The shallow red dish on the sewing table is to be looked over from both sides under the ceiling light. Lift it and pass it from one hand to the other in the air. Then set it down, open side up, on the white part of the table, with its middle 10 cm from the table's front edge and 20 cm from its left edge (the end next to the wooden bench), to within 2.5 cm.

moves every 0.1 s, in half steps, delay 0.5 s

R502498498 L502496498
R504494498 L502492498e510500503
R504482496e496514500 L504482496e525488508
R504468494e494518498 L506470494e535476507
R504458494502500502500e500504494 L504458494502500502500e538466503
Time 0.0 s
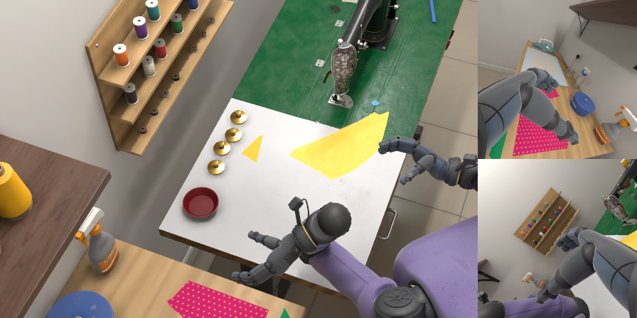C553 R574841504405498469469508595083t517489604i526592607m507592607e672850547 L491850454415543529528491596082t517511604i526408607m507408607e531900487

R504450496e503492490 L504450496e538456503
R502448498e505488490 L504448498e534454501
R502454500e507484489 L502454500e530460496
R502458498e509482489 L500458498e527466492
R502458500e509480489 L502458498e527466492
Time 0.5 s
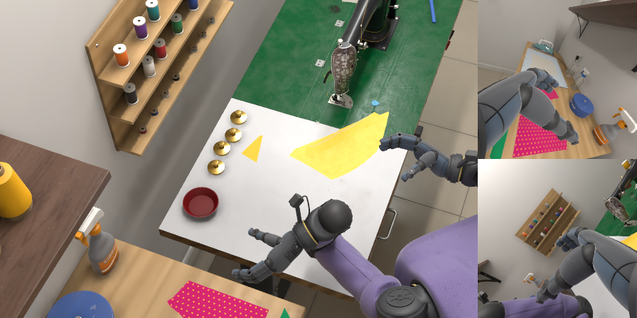C553 R574836504405498469469508595083t517489604i526592607m507592607e671851546 L491845454415543529528491595082t517511604i526408607m507408607e535896488

R502458500e507480489 L502458498e525464492
R502458500e507480489 L502458500e523464492
R502458498e507478489 L502458500e523462492
R502460498e507478489 L502458498e523464492
R502462500e507480489 L502460498e523466492
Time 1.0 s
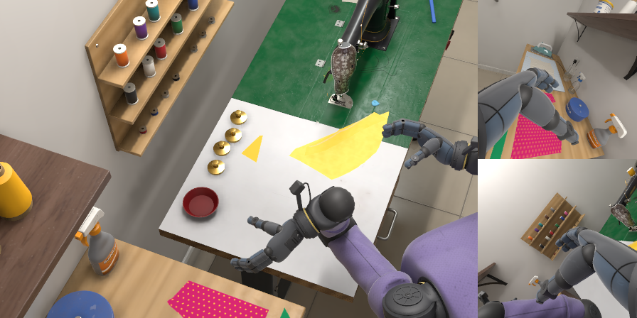C553 R574823503405498469469507595083t517489604i526592607m507592607e672846543 L491832453414542530528491595082t517511604i526408607m507408607e544883488

R502462500e505482490 L502462500e523464492
R502460500e505480490 L502460502e524462494
R502462500e503482490 L502462500e524464494
R502466500e503488490 L500466500498500500500e526466494
R500474502498500500500e503494490 L500474500e529472492
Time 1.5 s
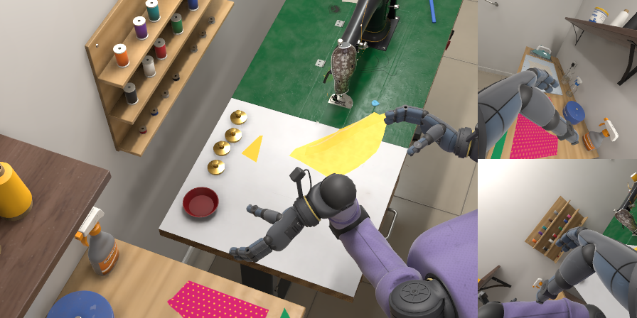C553 R574812503405498469469507595083t517489604i526592607m507592607e674839540 L491821453414542530528491595082t517511604i526408607m507408607e550872486

R500486502e499504492 L502486500e528484496
Re498510496 L502496500e516494499
hold
hold
R502496496
